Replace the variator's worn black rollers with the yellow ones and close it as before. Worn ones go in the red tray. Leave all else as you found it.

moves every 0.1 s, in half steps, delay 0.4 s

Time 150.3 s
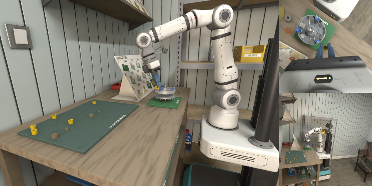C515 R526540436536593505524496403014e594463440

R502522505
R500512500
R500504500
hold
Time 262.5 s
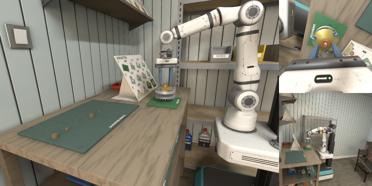C515 R536540450500600500401500490044e626461435

R528538590500454500500
R528552592500448500500
R528556586500448500500
R522562571502452501500
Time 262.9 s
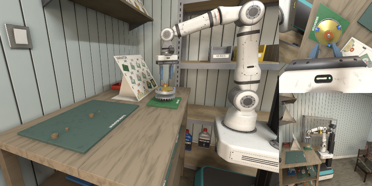C515 R539537457500600500402500481044e627461436

R517564556502458501500
R512562538502470501500
R507556523501482498500
R505538510
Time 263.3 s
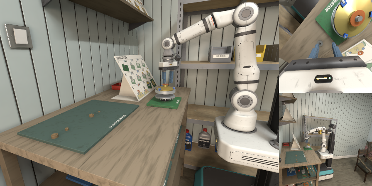C515 R545549478500600499417499444044e625461439

R501524503502498501500
R500510500
hold
hold
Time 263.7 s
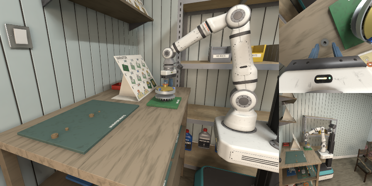C515 R547561485501600499430500429044e620462443

hold
hold
R502508501
R502518501
R502522501
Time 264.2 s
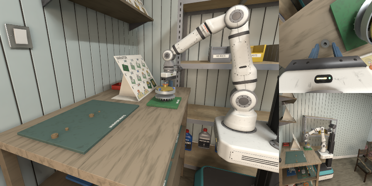C515 R547563485500600500430500428044e619463444

R500520500
R502514501
R500510500
hold
hold
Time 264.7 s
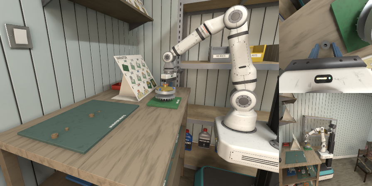C515 R548566485500600500430500428044e617463444

R502500501500498500478
hold
hold
hold
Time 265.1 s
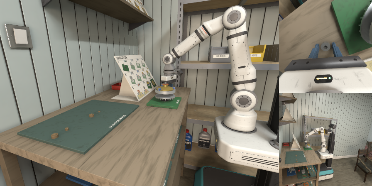C515 R548569485500600500430500428044e616463445

hold
hold
hold
hold
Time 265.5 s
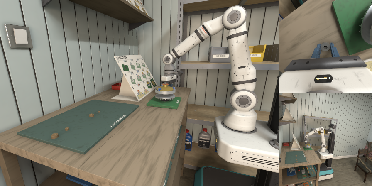C515 R548569485500600500431500428031e617463445

R500488500
R501476498
R499462497500490500500
R497452497500476500500
R498448495498452499500
R497450490498432499500
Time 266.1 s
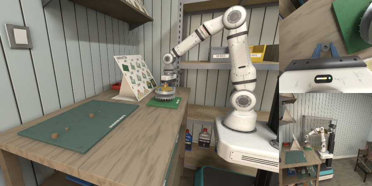C515 R548567485500600500431500428030e617463445

R496456488500422500500
R494462485500418500500
R495466484500416500500
R494468481500416500500
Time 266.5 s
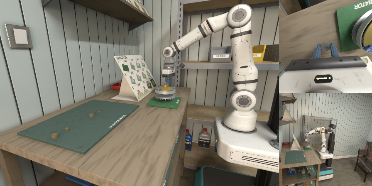C515 R548557484500600500452500412030e621462442

R494468479499416502500
R493470477497418501500
R491474476498418499500
R490476473500416500500
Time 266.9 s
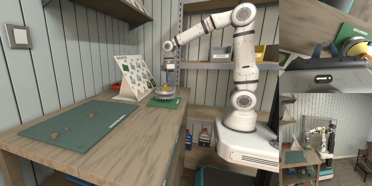C515 R546549481500600500512500401030e624462440

R491476471500416500500
R493476470500416500500
R489480469499418502500
R489482469499418502500
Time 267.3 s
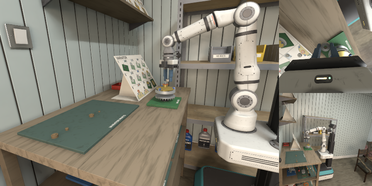C515 R545543476500600500568500426030e626461439

R489484469498416499500
R490484467498416499500
R490484467500418500500
R490486467499418502500
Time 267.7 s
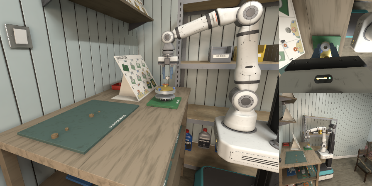C515 R543538469500600500598500480030e627461437

R488488466499418502500
R489490464498420499500
R490492463498428499500
R488496462500438500500
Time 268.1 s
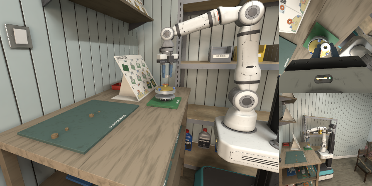C515 R541535462500600500591500541030e628461436

R488508466499454502500
R491520471499470502500
R495522484500486500500
R500518494
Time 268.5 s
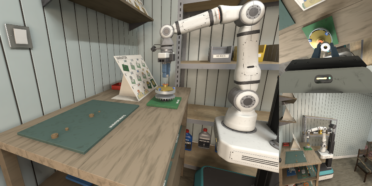C515 R538533455500600500559500581030e627461436

R502510501
hold
hold
hold
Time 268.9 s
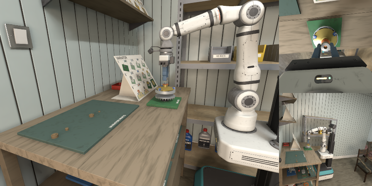C515 R536537449500600500537500593030e626461435

hold
R500504500
R500508500
R500508500
R500508500
R500508500
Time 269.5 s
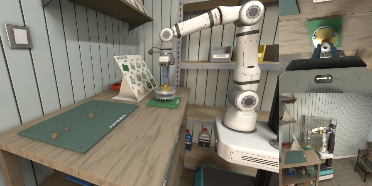C515 R537538449500600500538500593030e626461435

R500506500
hold
R500500500
hold
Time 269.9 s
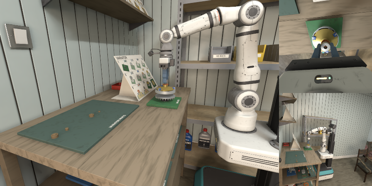C515 R536540449500600500538500593030e626461435

hold
R500500500500548500500
R500500500500598500500
R500500500500618500500
R500500500500620500500
R500500500501620498500
